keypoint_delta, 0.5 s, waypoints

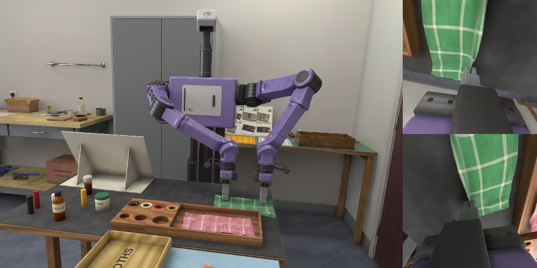R 119 509 1139, -1 100 -8, -16 -8 -98, 2. L 277 509 1113, -2 100 -9, 16 9 98, 2. Base. Camera 533, 1 20 98, 100 -3 0

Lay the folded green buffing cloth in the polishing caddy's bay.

R473365418499498484500497493 L473366417500499490500498491 B500500500
